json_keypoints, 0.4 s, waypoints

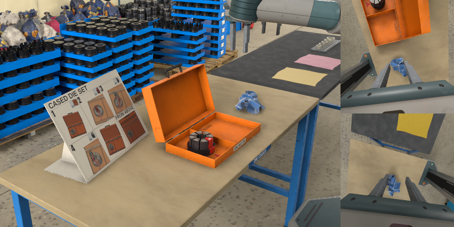R 554 -93 1129, 0 0 -100, -99 -12 0, 60. L 554 234 1114, -2 -1 -100, 100 -7 -2, 51. Base. Camera -257 1838 1589, 54 -74 -40, -81 -59 0
{"right": {"points": [553.4, -93.3, 1249.3, 593.5, -88.1, 1129.4, 513.8, -97.6, 1129.2]}, "left": {"points": [556.1, 235.1, 1233.8, 588.9, 231.3, 1113.1, 518.1, 236.5, 1114.5]}, "base": [0.0, 0.0, 0.000]}

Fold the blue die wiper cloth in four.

{"right": {"points": [550.4, -208.7, 1248.7, 585.5, -188.2, 1128.8, 515.4, -227.3, 1128.5]}, "left": {"points": [567.5, 201.9, 1189.9, 572.8, 182.6, 1067.6, 523.3, 219.1, 1075.4]}, "base": [0.0, -0.1, 0.000]}
